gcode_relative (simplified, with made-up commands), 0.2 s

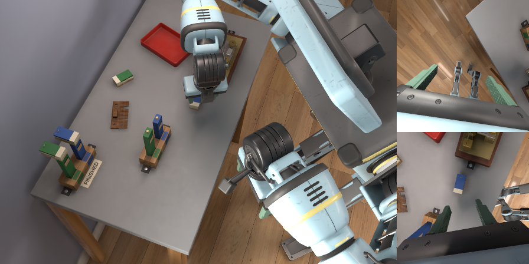R 396 -223 110, -4 -25 -97, -99 16 0, 56. L 413 128 238, 0 0 -100, 0 -100 0, 110. Base. Camera 670 418 1127, -19 -46 -87, -94 35 2

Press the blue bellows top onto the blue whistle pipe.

T1 G91 G1 X3.2 Y-17.1 Z-3.0 A3.8 B-0.7 C-7.5 S55.8
